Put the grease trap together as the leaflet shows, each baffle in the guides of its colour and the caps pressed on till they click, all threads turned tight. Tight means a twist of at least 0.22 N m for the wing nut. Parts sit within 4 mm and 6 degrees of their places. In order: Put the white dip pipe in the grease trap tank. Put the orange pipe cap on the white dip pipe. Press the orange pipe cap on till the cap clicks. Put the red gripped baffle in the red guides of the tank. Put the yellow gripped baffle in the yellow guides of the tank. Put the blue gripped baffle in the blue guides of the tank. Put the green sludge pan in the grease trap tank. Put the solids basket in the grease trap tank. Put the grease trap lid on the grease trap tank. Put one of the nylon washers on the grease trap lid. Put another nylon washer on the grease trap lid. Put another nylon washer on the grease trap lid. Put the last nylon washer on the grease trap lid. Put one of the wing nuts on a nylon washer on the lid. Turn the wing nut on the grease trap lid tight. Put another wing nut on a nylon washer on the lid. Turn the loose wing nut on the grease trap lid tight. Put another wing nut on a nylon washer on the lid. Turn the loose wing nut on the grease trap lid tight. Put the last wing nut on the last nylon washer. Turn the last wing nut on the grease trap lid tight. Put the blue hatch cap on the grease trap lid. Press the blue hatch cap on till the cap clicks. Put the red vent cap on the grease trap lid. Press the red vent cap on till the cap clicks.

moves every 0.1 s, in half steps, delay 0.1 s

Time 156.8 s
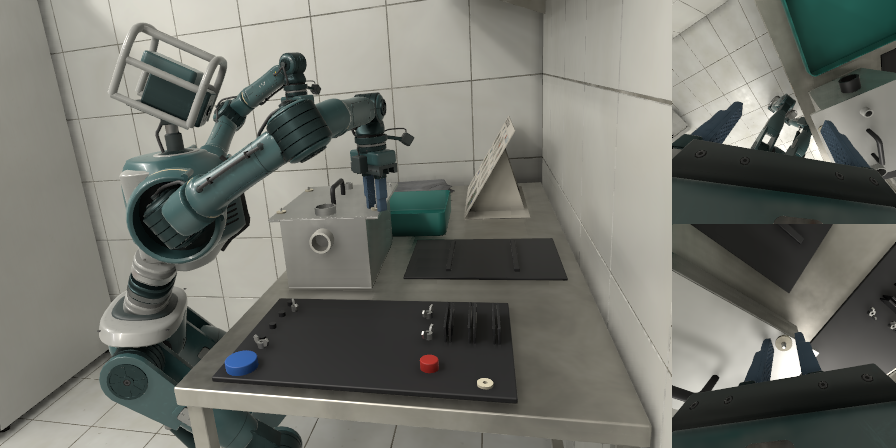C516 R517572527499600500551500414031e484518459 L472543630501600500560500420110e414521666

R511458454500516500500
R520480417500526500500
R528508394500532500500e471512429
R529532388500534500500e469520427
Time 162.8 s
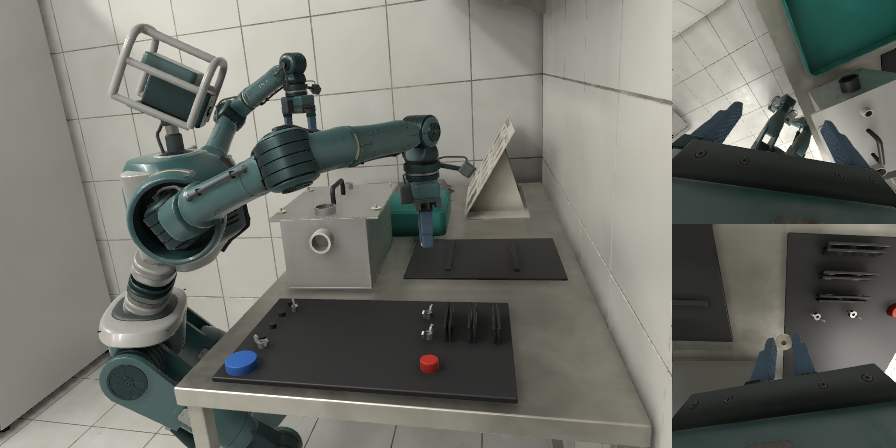C516 R537581497500600499504499400022e483525448 L472543630500600500560500420110e414521666

R488460622500472500500e527474587
R489460624500470500500e523474594
R489458624500470500500e518478599
R488460618502472500500
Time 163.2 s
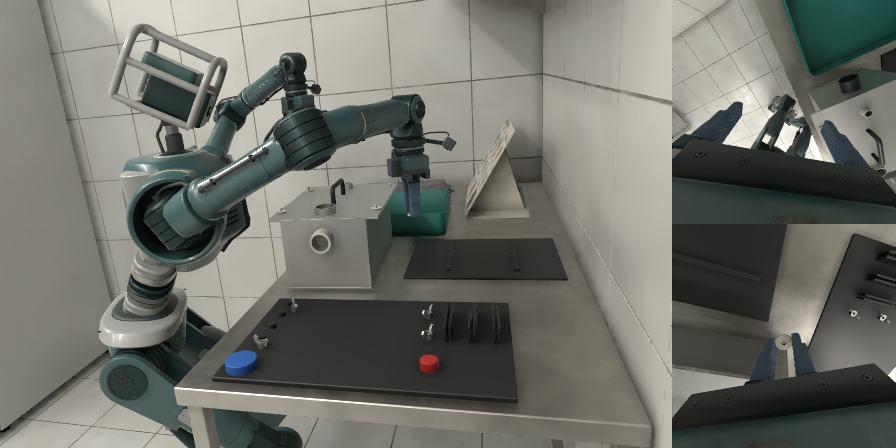C516 R535573520499600499522500402022e487521463 L472543630501600500560500420110e414521666

R490468600502478500500
R492476571500484500500
R496488537
R499496512
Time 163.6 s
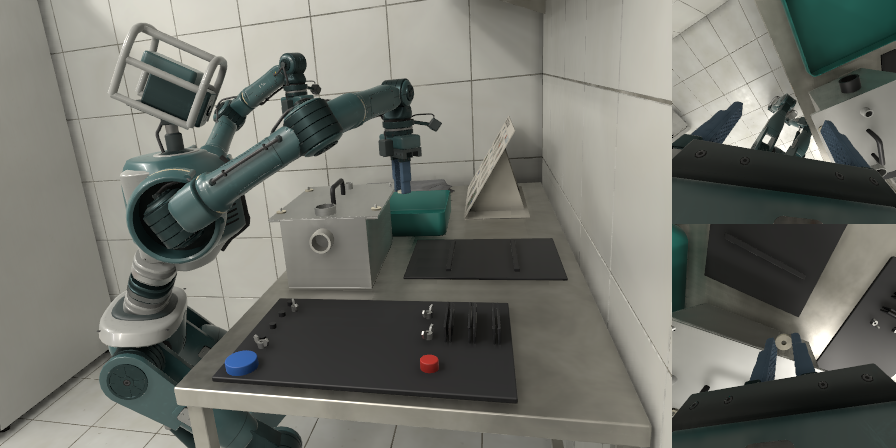C516 R533566541499600500538500408022e489519481 L472543630500600500560500420110e414520666

hold
hold
hold
B500505504
B500513512
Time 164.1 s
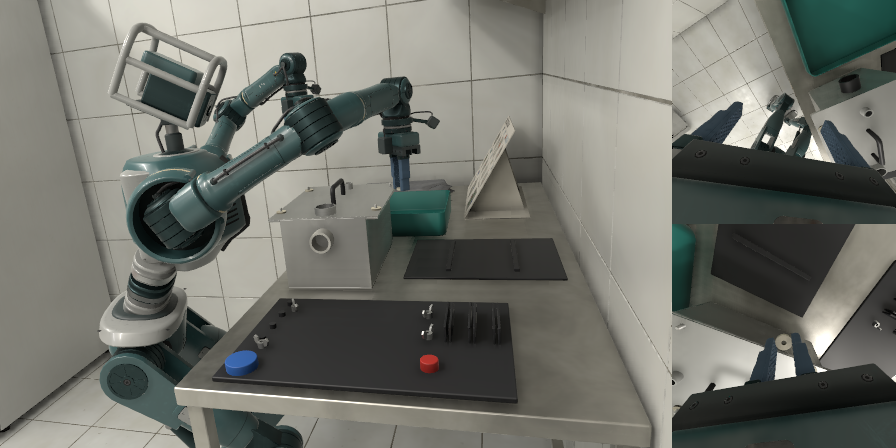C516 R533566543499600500539500408022e489519482 L472543630500600500560500420110e414520666

B499521520
B499527525
B499531528
B500531528
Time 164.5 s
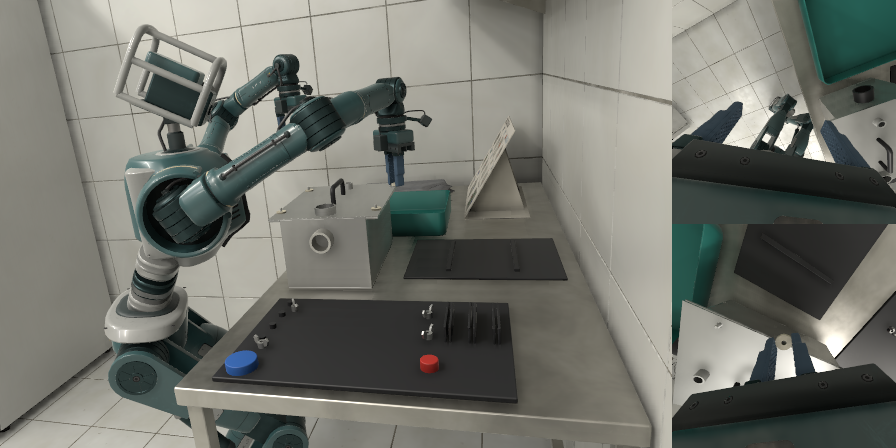C516 R531566559499600500544500410022e491519494 L465543643501600500565500424110e406520674

B500527526
B500521520
B500513512
hold
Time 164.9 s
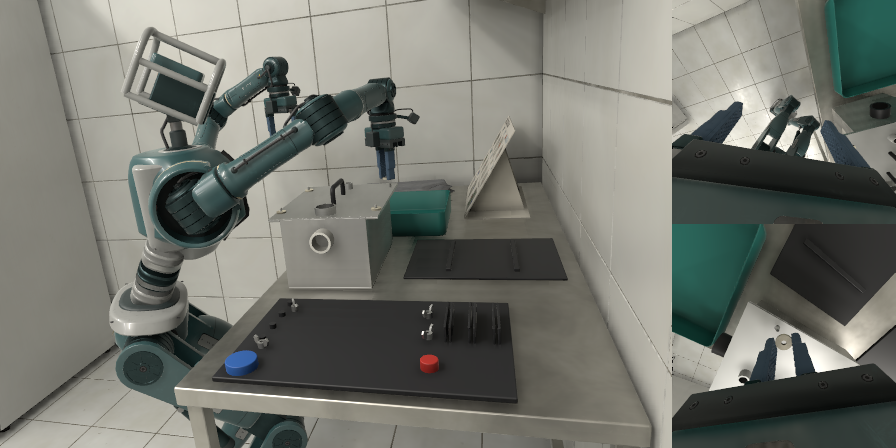C516 R528566579499600499550500414022e492519512 L456543658501600500570500429110e395521685

hold
hold
hold
hold
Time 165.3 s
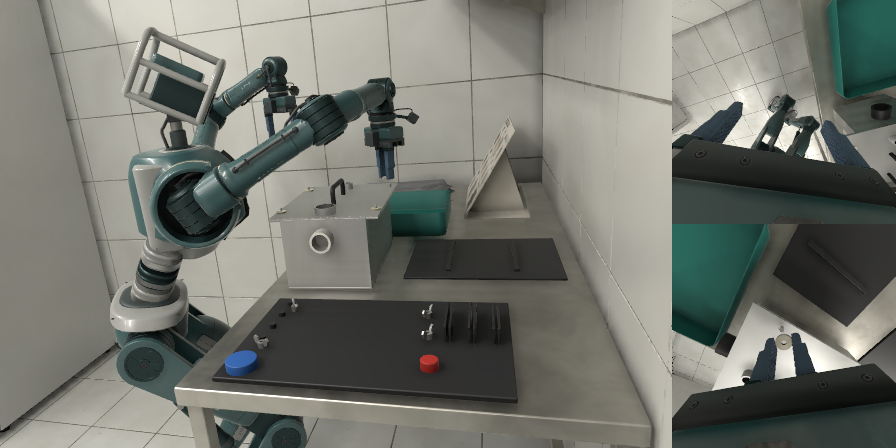C516 R528566579499600500550500414022e492519514 L456543659501600500570500429110e394521686

hold
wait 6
R508506503
R517510508
R515512506
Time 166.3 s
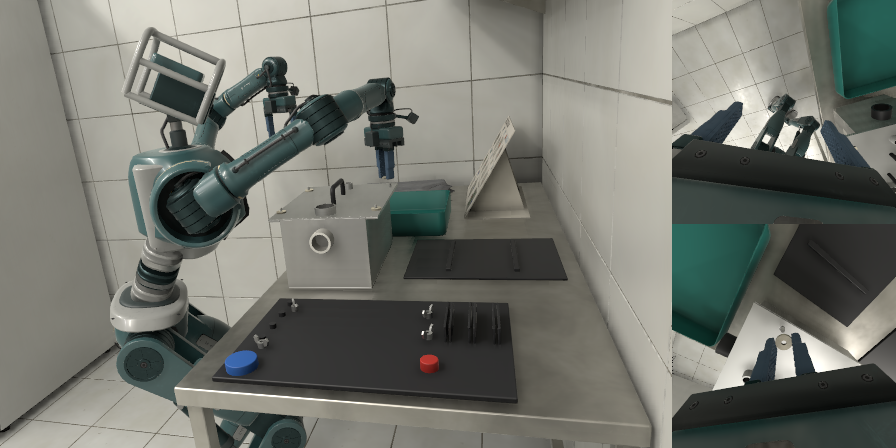C516 R529567580499600500550500414022e492520516 L456543659501600500570500429110e394520686

R506510501
R500510500
R500508500
R500508500
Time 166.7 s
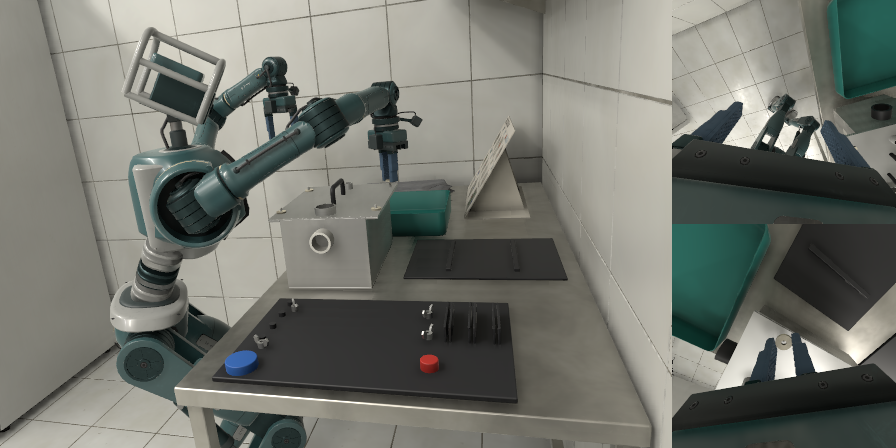C516 R530568580499600500550500414022e493521516 L456543659500600500570500429110e394520686

R500508500
hold
hold
hold
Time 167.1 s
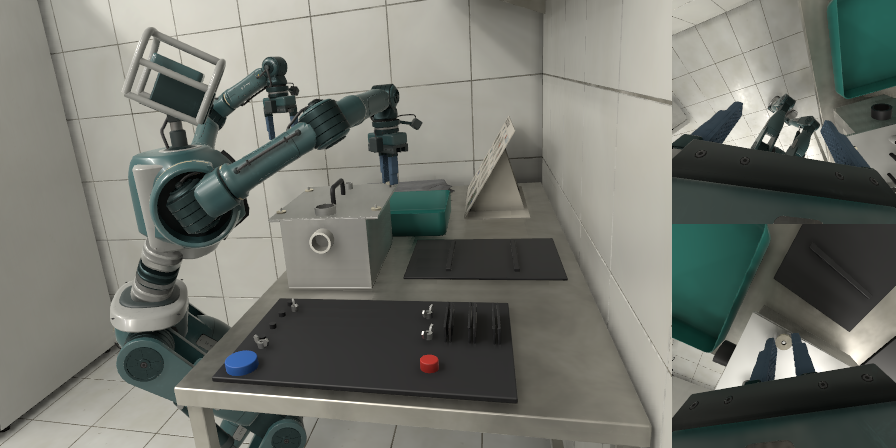C516 R530570580499600500550500414022e493522516 L456543659500600500570500429110e394520686

R500504500
R500510500
R500514500
R500512500500500500510
R500506500500500500509
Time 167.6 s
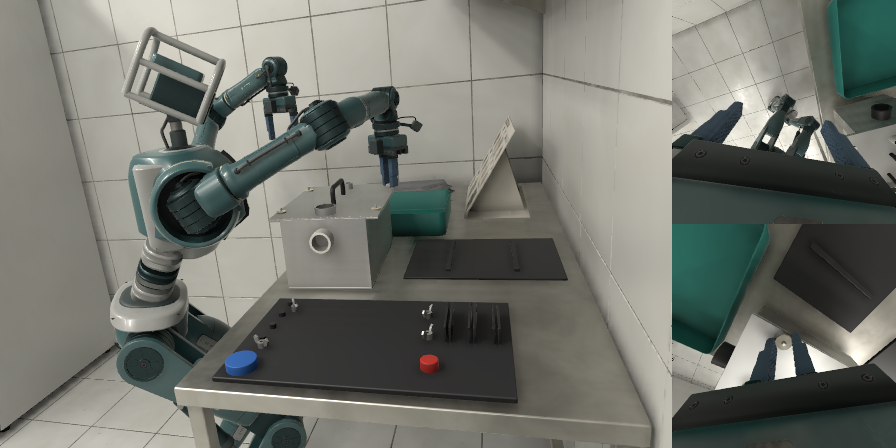C516 R530572580499600500550500414022e493522515 L456543659500600500570500429110e394520686

hold
hold
hold
hold
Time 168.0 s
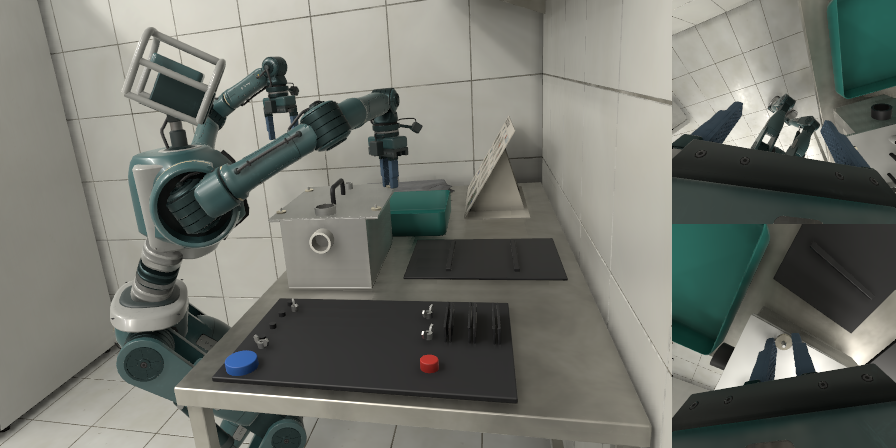C516 R530572580499600500550500414026e493522515 L456543659500600500570500429110e394520686

hold
hold
R500476500500502500500
R499448494500504500500
R498426468500512500503
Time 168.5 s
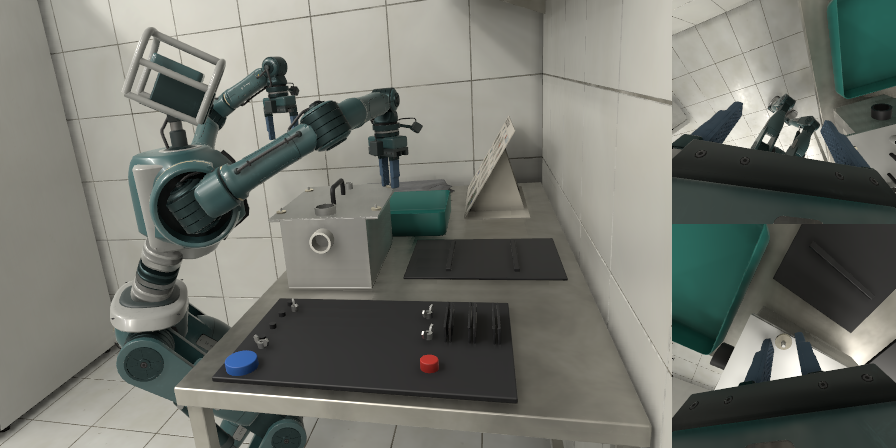C516 R530571580499600500550500413031e493522515 L456543659500600500570500429110e394521686

R494430434500522500503
R494464398500526500500
R491504378500526500500
R492526368500528500500
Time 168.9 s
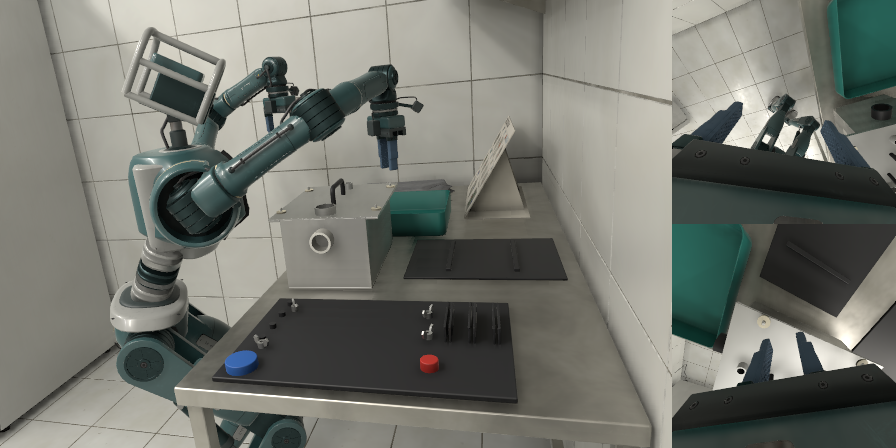C516 R529558568499600500538500408034e491516505 L456543659501600500570500429110e394520686

R490530370500528500500e475508376
R490528370498526500500
R490528370498526502500
R490528370500526502500
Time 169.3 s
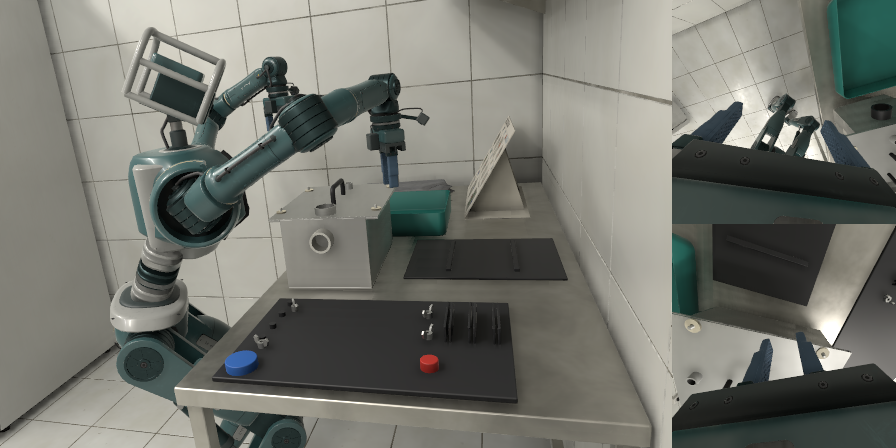C516 R527564541500600500520500402034e486518478 L456543659500600500570500429110e394521686

R490530368500526500500
R490530370498526500500
R491534372498526500500e446542418
R491548378498528500500e445546426
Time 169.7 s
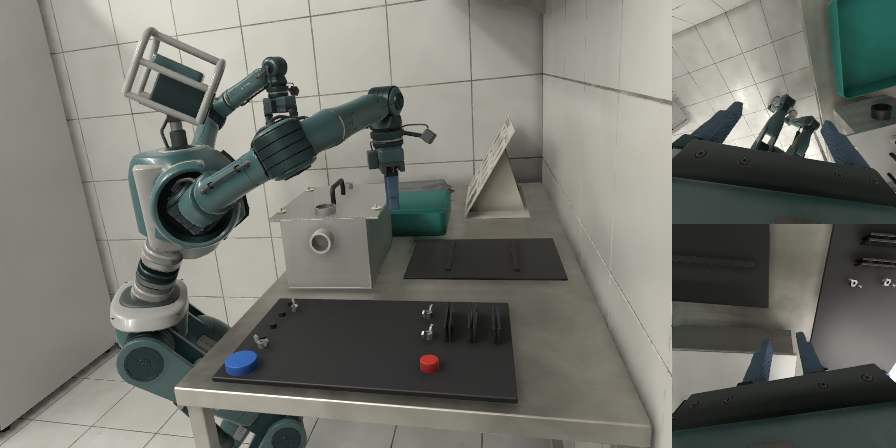C516 R524571510499600500498500400034e474528453 L456543659500600500570500429110e394521686

R492564386500528500500e446556432
R493588404500526500500e453562445
R495602426498526500500e463556460
R497594456498522500500e477538477
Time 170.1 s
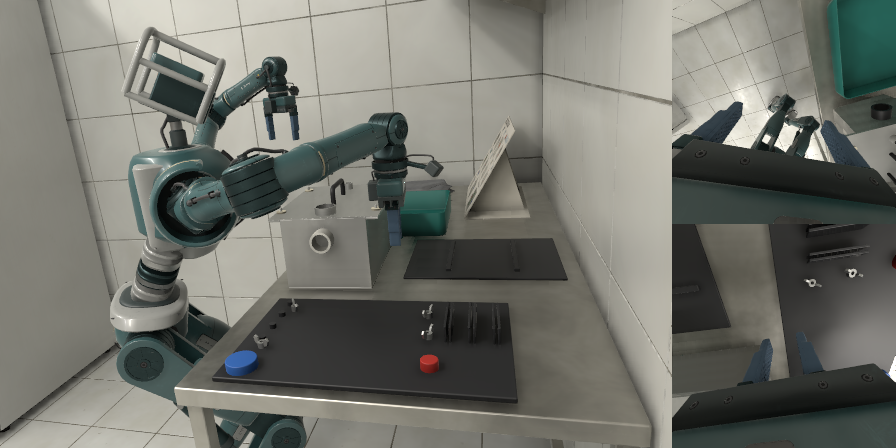C516 R523583490499600500481500402034e465538443 L456543659501600500570500429110e393520686

R498570482500514500500
R499540494500508500500
hold
hold
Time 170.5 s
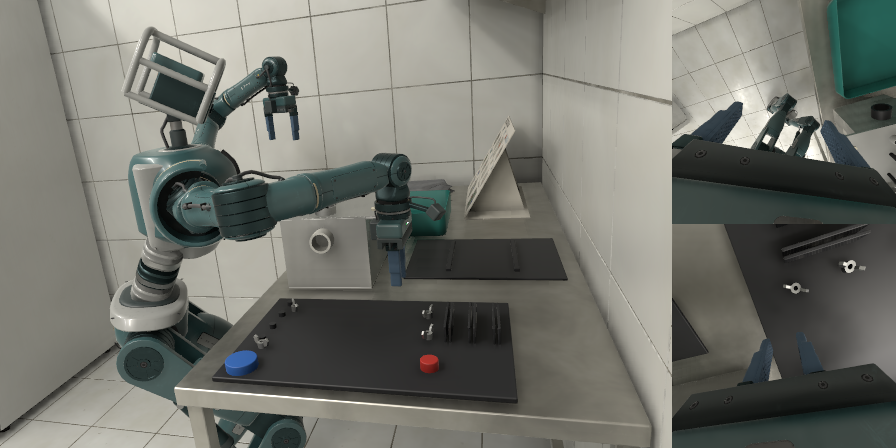C516 R522599484499600500470499405034e462543439 L456543659501600500570500429110e393520686

hold
B498501496
B492505484
B484511468
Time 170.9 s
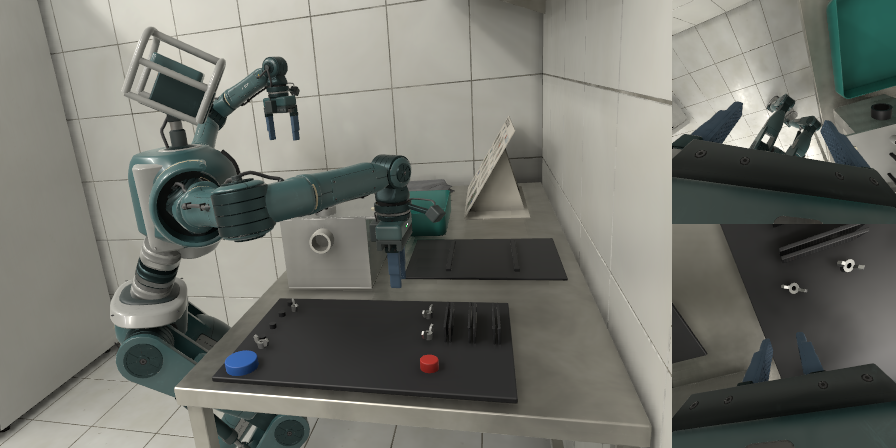C516 R521599483499600499469499405034e462543439 L456543658500600500570500428110e394520686

B476517451
B471522439
B467525431
B466526429
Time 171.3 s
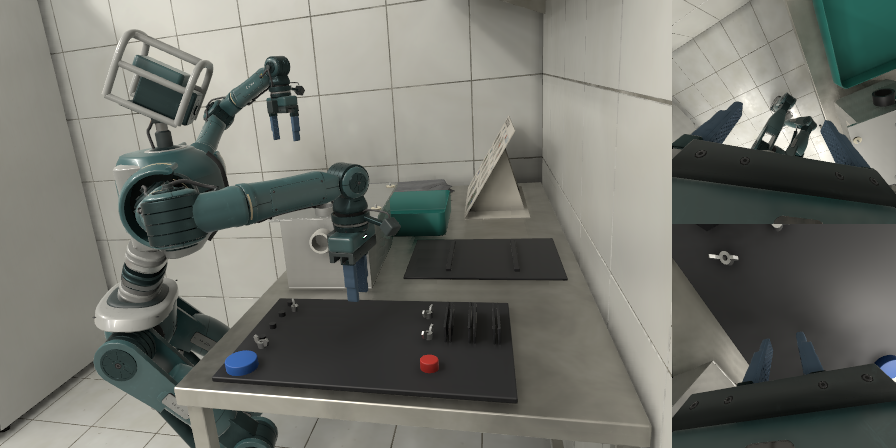C516 R493599469499600500453499412034e426543436 L459543653500600500556500417110e403520691

B467525431
B470522438
B476518450
B483512465
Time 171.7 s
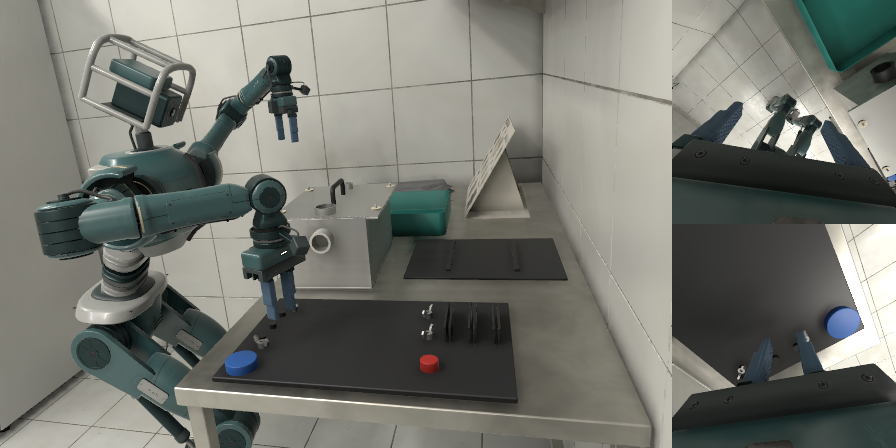C516 R463599460499600500439499421034e396544438 L460543647500600500542500409110e410520694

B492506482
R502502500
hold
hold
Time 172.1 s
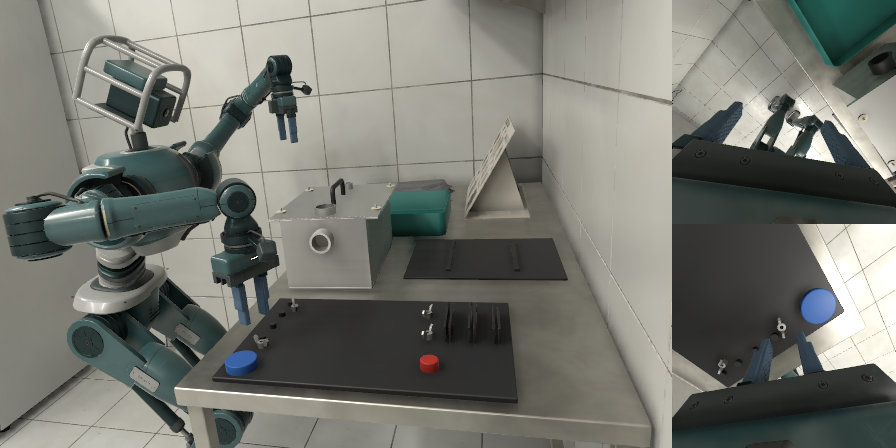C516 R455599458499600500435499424034e382544440 L461543645500600500537500407110e414520695

hold
hold
hold
R500520500500498500500
R502542502
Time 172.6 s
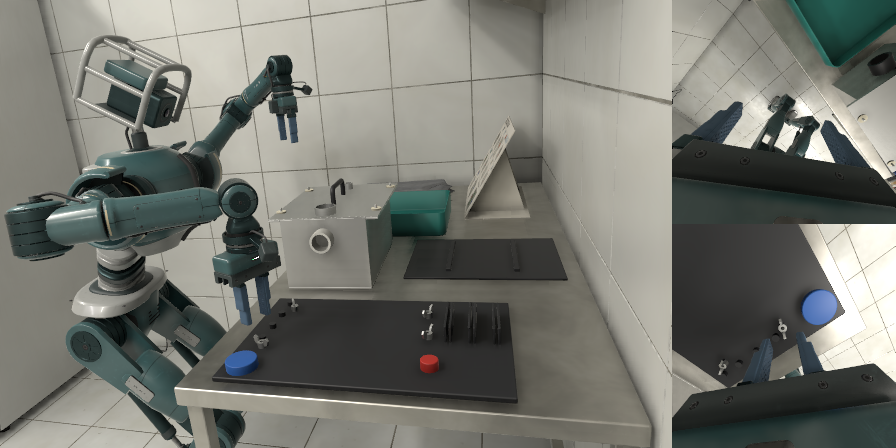C516 R455600458499600500436499424034e383544440 L461543645501600500537500407110e414520694

R502554502
R500550502
R500540500
R500530500
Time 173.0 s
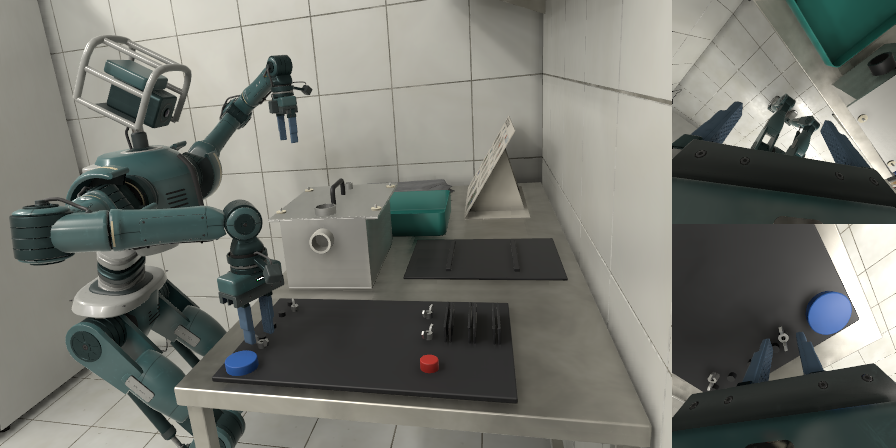C516 R455610459499600500436499423034e384545440 L461543645501600500537500407110e414520694

hold
R498510500500500500467
hold
R498512496
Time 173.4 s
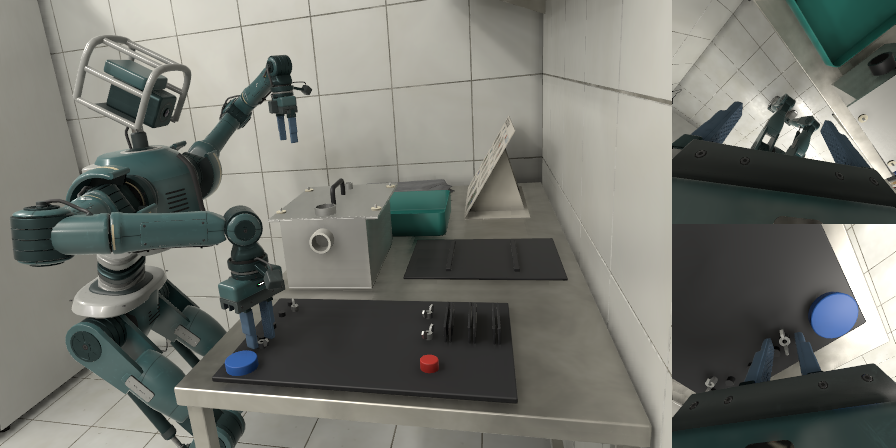C516 R456611459500600500436500423022e384546440 L461543645501600500538500407110e414520695

hold
R495512495
hold
hold
hold
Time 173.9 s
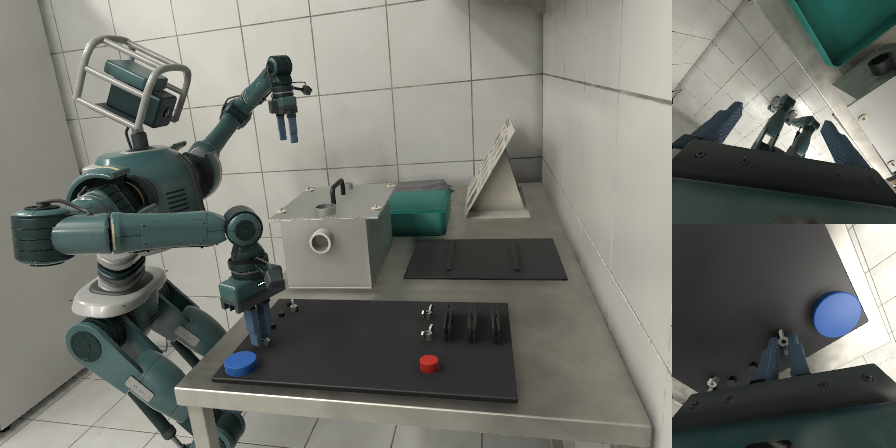C516 R456611459500600500436500423014e384546440 L461543645501600500537500407110e414520695

R496504498
R498500500498500502510
R498498500498500502507
R500498502
hold
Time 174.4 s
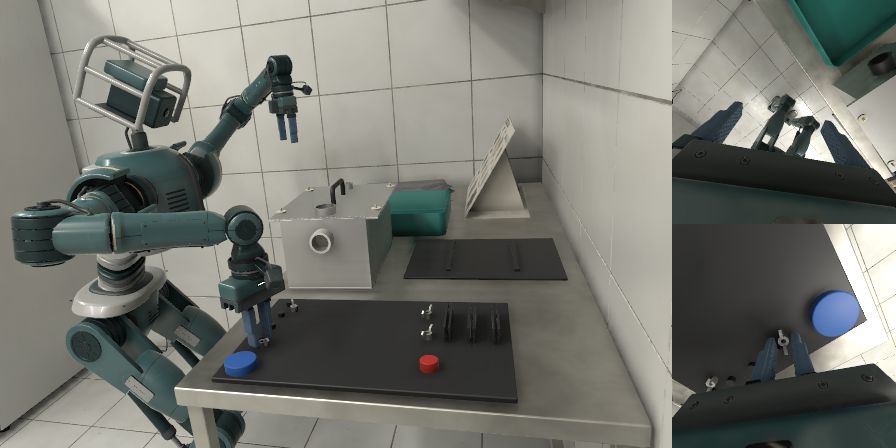C516 R455611459499600500436499423021e384546440 L461543645500600500537500407110e414520694

hold
R503498496
R507498495
R505498495
